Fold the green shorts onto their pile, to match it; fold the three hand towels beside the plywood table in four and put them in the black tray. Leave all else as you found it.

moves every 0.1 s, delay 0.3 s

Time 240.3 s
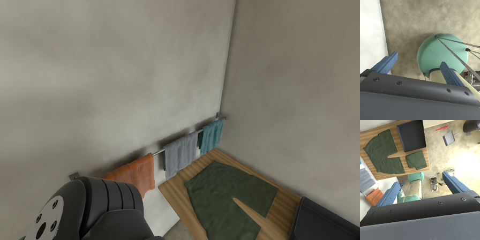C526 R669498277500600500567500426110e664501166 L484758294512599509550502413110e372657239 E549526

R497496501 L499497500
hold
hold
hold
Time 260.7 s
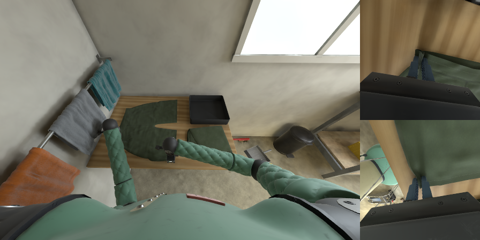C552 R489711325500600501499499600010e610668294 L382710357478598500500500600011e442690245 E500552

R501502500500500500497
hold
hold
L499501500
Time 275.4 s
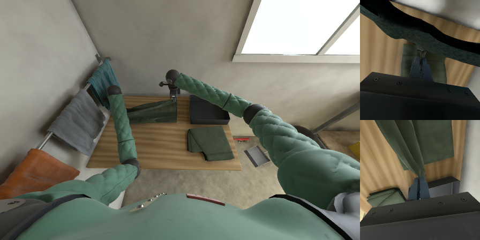C552 R491660415499599515500485599004e601620346 L382684408478597508500492600005e435676292 E500552

R501490481501500500500 L500494489501500501500
R501494488 L501495493
hold
L500498499500500500500
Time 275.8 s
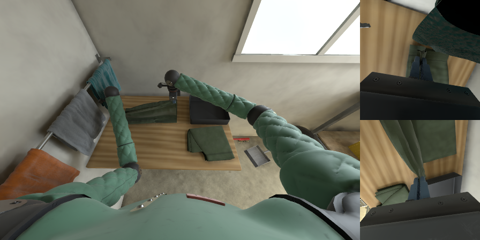C552 R491654405500599517500483599004e605621344 L382681402478597510501490600005e436678288 E500552

hold
hold
hold
hold
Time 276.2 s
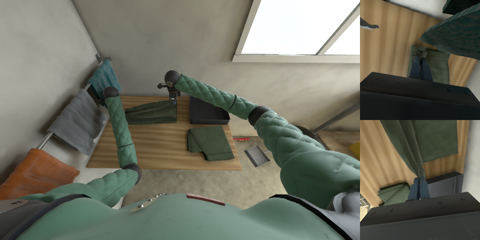C552 R491654403500599517500483599004e605621344 L382681401478597510501490599005e436678288 E500552

hold
hold
R501498499
hold
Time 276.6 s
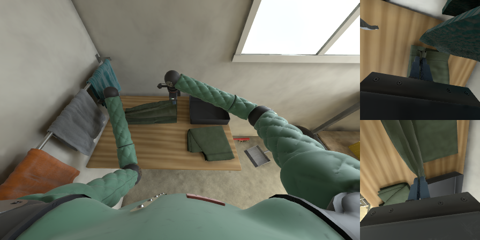C552 R491653403500599517500483599004e605621344 L382681401478597510501490599005e436678288 E500552

hold
hold
hold
hold
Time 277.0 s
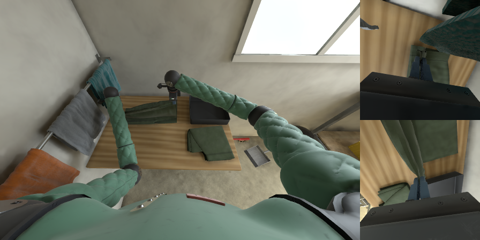C552 R491653403500599517500483599004e605621344 L382681401478597510501490599005e436678288 E500552

hold
R502494493 L500498496
R502489486 L500497492
R503486480499500500500 L501496489
R503485478498500499500 L501496487
R503486480498500499500 L500497488
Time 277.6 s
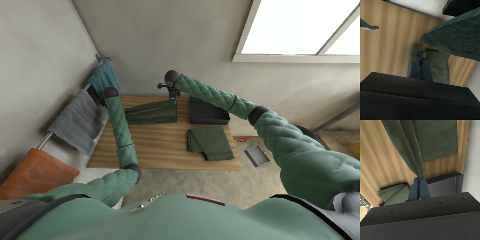C552 R491653402500599517500483599004e605621344 L382681401478597510501490599005e436678287 E500552

R503488484e505489504 L499497490
R503492490499500500500e505488505
hold
L500499499
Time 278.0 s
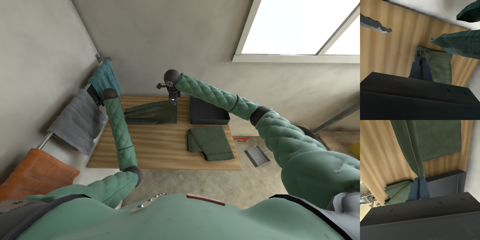C552 R491647394500599515500485599004e608619344 L382680396478597510501490599005e437680284 E500552

hold
hold
hold
hold
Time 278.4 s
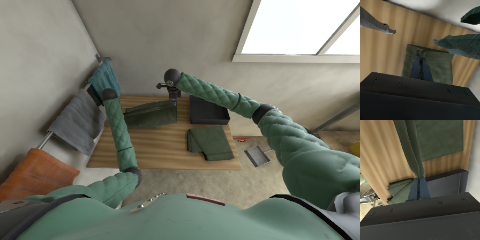C552 R492646392499599514500486599004e609618345 L382680395478597510500490599005e437680284 E500552

hold
hold
hold
hold
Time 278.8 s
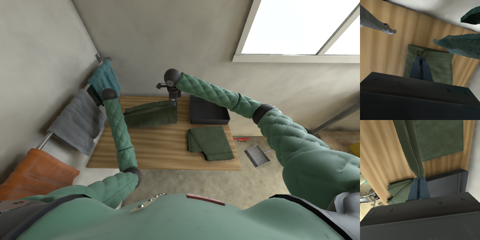C552 R492646392499599514500486599004e609618345 L382679395478597510500490599005e437680284 E500552

hold
hold
hold
hold
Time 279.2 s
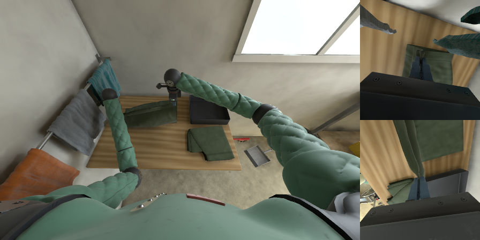C552 R492646392499599514500486599004e609618345 L382680395478597510500490599005e437680284 E500552

hold
hold
hold
hold
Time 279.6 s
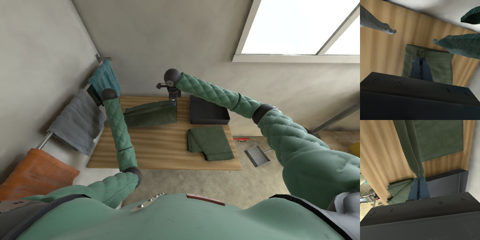C552 R492646392499599514500486599004e609618345 L382680395478597510500490599005e437680284 E500552

hold
hold
hold
hold
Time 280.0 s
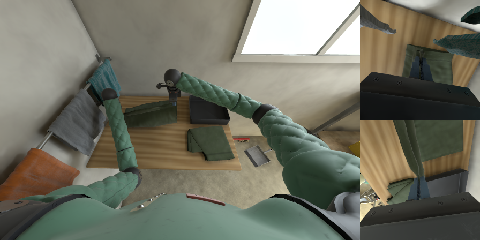C552 R492646392499599514500486599004e609618345 L382680395478597510500490599005e437680284 E500552

hold
hold
hold
hold
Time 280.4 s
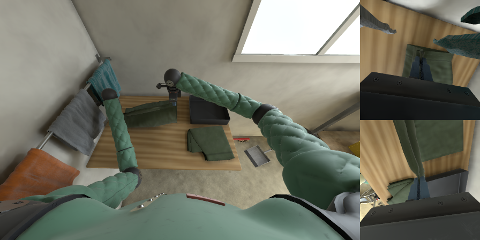C552 R492646392499599514500486599004e609618345 L382680395478597510500490599005e437680284 E500552

hold
hold
hold
R502499501 L499499500
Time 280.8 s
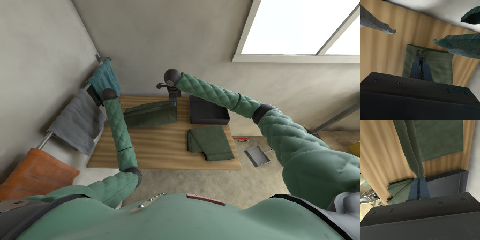C552 R492646392499599514500486599004e609618345 L382680395478597510500490599005e437680284 E500552

R502501503
R502503506 L499500501
R502503507 L499500503
R502504509 L499500504
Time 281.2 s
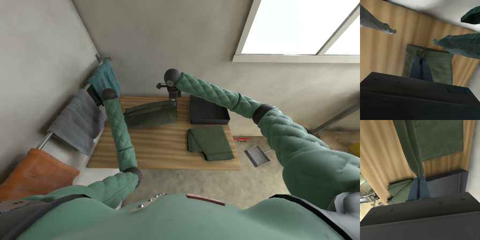C552 R492646392499599514500486599004e609618345 L382680396478597510500490599005e437680284 E500552

R502505511 L500500505
R502506513 L500501506
R502507515500500499500 L500501508e494495510
R502509519499500499500 L500501511499500500500
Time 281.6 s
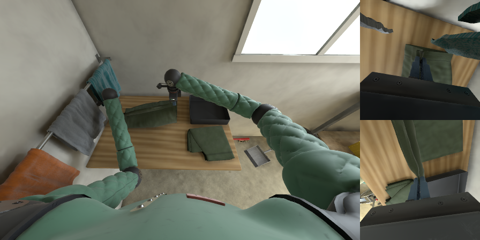C552 R492649396499599514500486599004e608618345 L382680397478597510500490599005e437680285 E500552

R502511523498500500500 L499502513
R502512526497500500500 L500503516498500501500
R502513527498500500500 L501504517498500501500
R502514529498500500500 L501504518
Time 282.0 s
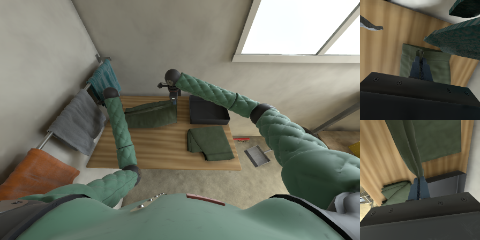C552 R492652402500599513500487599004e606618346 L382681401478597509500491600005e435679287 E500552

R502515530498500500500 L500504517499500500500
R502515532498500500500 L500503517498500500500
R501516533498500500500 L501505516498500500500
R502517534498500500500 L501505517498500501500
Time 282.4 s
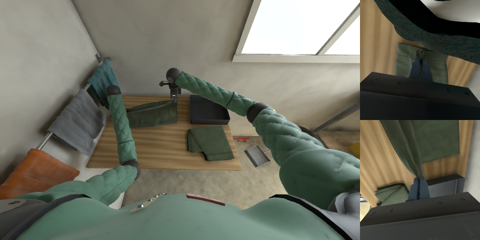C552 R492660415499600508500492600004e600618347 L382684409478597507500493600005e434675294 E500552

R502517534498500500500 L501505517498500501500
R502518532498500500500 L501505516
R501518530498500499500 L501506515499499500500
R502519527499500499500 L501507513498499500500
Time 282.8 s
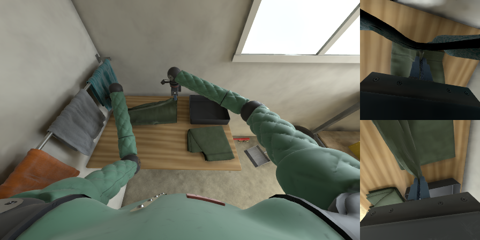C552 R492667429499600504499496600004e592617350 L382687416478597503500497600005e433671301 E500552

R502519524499500500500 L501506512497500500500
R503520521499500500500 L501507510497500500500
R502520520499500500500 L501506510497500501500
R502520517499500500500 L501507508497500501500
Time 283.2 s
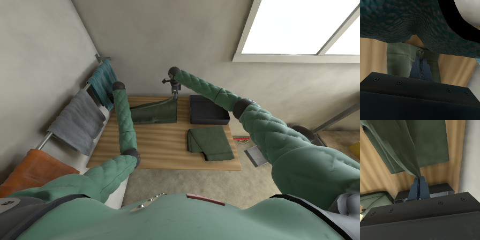C552 R492675440500600501500499600004e584616352 L382690422478598500499499600005e433668305 E500552

R502519515 L501508507497500500500
R501519514499500500500 L501508507497499500500
R502518513 L501507506497499500500
R501517511 L502507505497500500500
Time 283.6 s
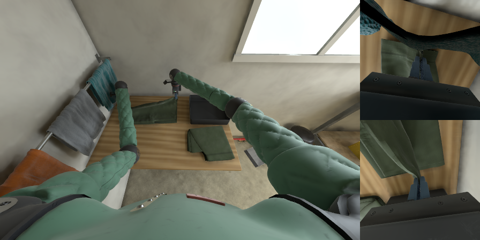C552 R492685450499600498500502600004e572616353 L382695427478597495499505600005e432664311 E500552

R502517509500500499500 L502507505497500500500
R502515506499500499500 L501507504498500501500
R502513505 L501506503498500501500
R502511504 L501505502498500500500
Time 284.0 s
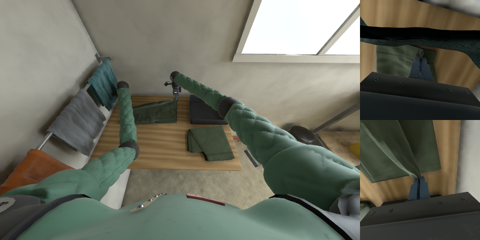C552 R492693455499600497499503600004e565616353 L383698430478597490498509600005e432661314 E500552

R501509502500500500500 L501503501498500500500
R502504500 L501501500
hold
hold
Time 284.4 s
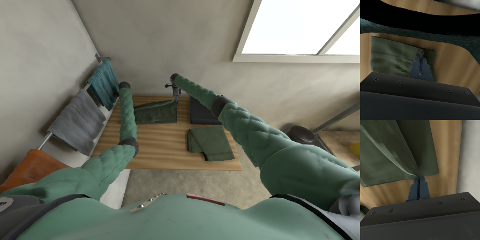C552 R492700458500600495499505600004e556615353 L383702432478597487498513599005e431659316 E500552

hold
hold
L500498499
R501500499 L500499501501500500500
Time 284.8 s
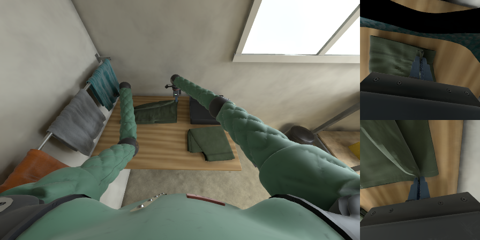C552 R492702459500600495499505600004e554615353 L383703432478597486498514599005e431659317 E500552

R501503500502500500500 L501502504502500500500
R501504501503500500500 L502503505503500500500
R503504501504500500500 L502502505504501501500
R502502501504500500510 L502501506504501501503
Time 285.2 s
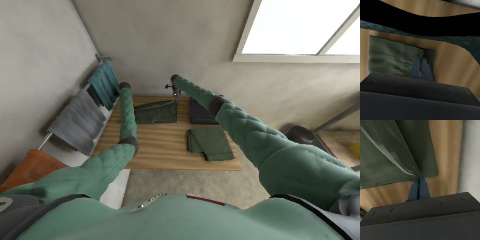C552 R492703459500600495499505600004e553615353 L383703433478597487498513599005e431659317 E500552

R502500502504501500504 L501500505503500500500
R501499502504500500509 L501499505503500500510
R501499501503500500500 L501499504503501500500
R501499502503500500513 L501499504503501500507
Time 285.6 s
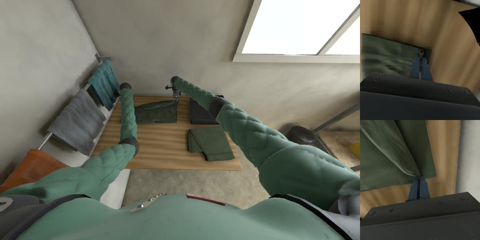C552 R492705461500600502500498600006e554616353 L384705436478597492498508600007e431658317 E500552

R500498502504500500500 L501498504503500500500
R501498502504500500506 L501498504503500500508
R502497503504500500500 L501498505503500500500
R501497505504500501500e479491502 L501498508503500500500
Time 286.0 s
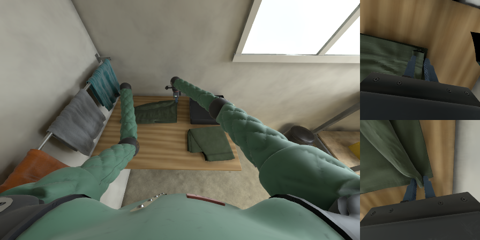C552 R492706463500600506500494600019e554616352 L383706438478597496499504600022e432658317 E500552

R501497506505500501500 L501498512504501500500
R502496508507500500500 L501498516504501500503
R502496509507500500500 L501497519503500500500
R501496508506500500500 L502496519503500501500
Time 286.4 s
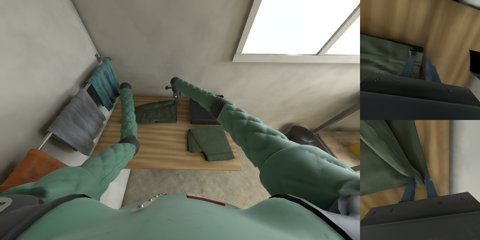C552 R492706466500599513500487599025e556616353 L384706442478598501500499600030e432657319 E500552

R501495507506500500500 L502496515503501501500
R501493503505500500500 L504494508504501500500
R502488499 L506489503504500500500
R501480494 L509483499504500500500
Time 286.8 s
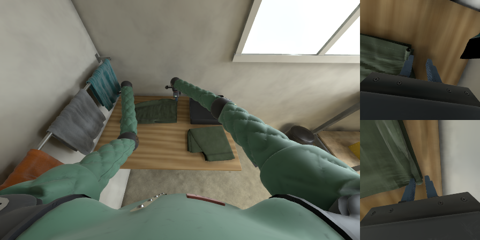C552 R492705470500598522499478598025e557616353 L384705450477597505500495600033e431653323 E500552

R501471492501500500500 L511474498503500500500
R501464490 L514468497503500500500
R500459487e512489505 L517463496503501500500e505498502
R501465488 L514470495502501500500
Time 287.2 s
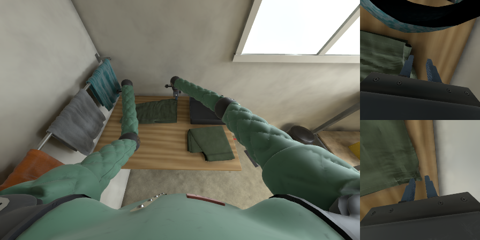C552 R492700469500597524500476597025e562616353 L386701450478597510500490599033e433654322 E500552

R501482493 L506485497501500500500
hold
hold
hold
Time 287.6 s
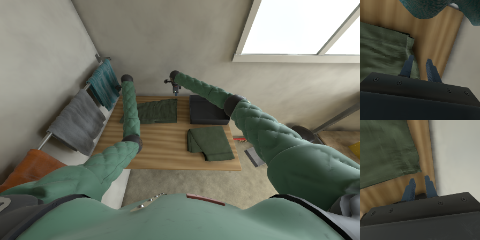C552 R492685465500597525500475597025e573613355 L391688450478597514501486599033e436656320 E500552

hold
R502497498 L502497498
R503496498 L503496497
hold
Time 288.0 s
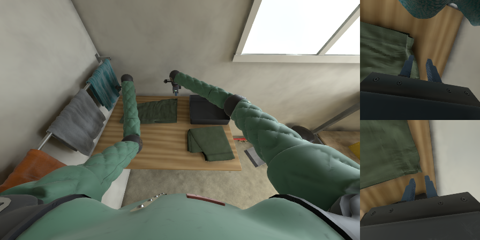C552 R492686465500597525500475597025e573613354 L392689450478597514501486599033e436656320 E500552

hold
hold
R500498493500503501500 L505498500499503500503
R501497488501505502504 L510498501499507500506
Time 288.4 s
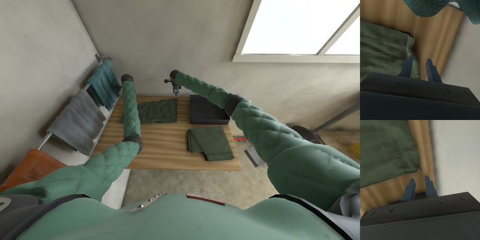C552 R492685465500597525500475597025e574613354 L392688449478597514501486599033e436657320 E500552

R502497485502507503500 L514497501498509500500
R501497483502508503507 L516497501498510500500
R501497482502509503500 L516497502498511500500
R499498481502509503503 L517499502497512499506
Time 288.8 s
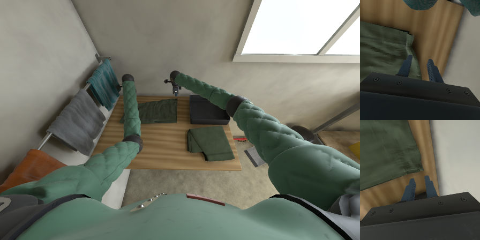C552 R493685462499597526505474597027e576614353 L395688450479597514508488599039e437656320 E500552

R500499480502510503500 L518499502497514499500
R500498479502511504503 L519499502497515499503
R500497478502512504500 L520499502496515499500
R501498477502512504504e506510493 L521498503496516499504
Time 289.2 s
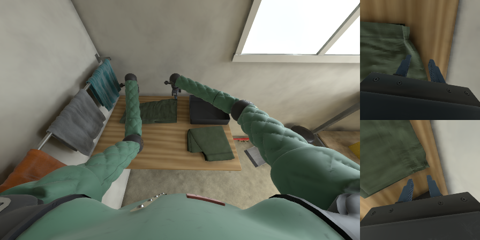C552 R492685454499596529521472594035e584619350 L402688451482598513527492596045e437656321 E500552

R501497478502513504500e506509493 L521499502496516500500
R501498477502513505504 L520499502496517499504
R500499477503513505500 L521499502496518499500
R500498478503514504504 L520499502496518499504
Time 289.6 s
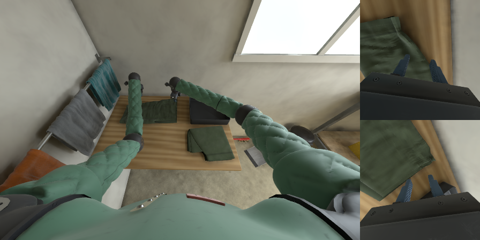C552 R492684445499595532539471587042e591624346 L410689453486598511548497588052e437655322 E500552

R500499477503514504500 L521499501496518499500
R501499478503514505504 L519499501496518499500
R500500478503513505500 L519500501497517499500
R498499480504512506504 L519501501498516499504
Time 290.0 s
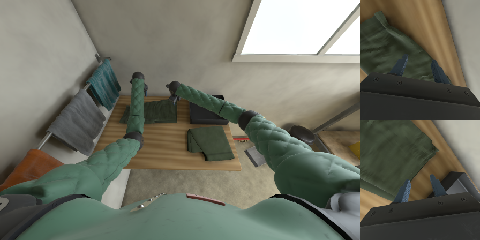C552 R492684436499593537558470576050e595630341 L419689454490599508570501572060e438653324 E500552

R497500480504512506500 L518501501498515498500
R497501481504512506503 L518502501498515498503
R496502482504511506500 L516502501498514499500
R495503482504511506504 L516503500498514499500
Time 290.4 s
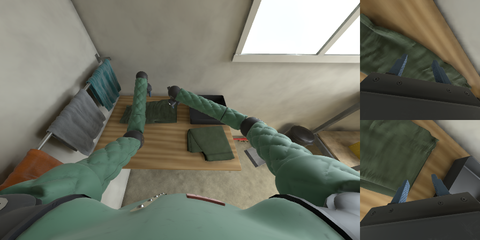C552 R492684427499591542574473562058e598637335 L427690455494600506585502553064e438652326 E500552

R495503484503510505500e496511491 L514503500498513499500
R494504484503510505503 L514504500498513498504
R494503485504510505500 L513504500499513498500
R494504485504509505503 L512504500499512499500
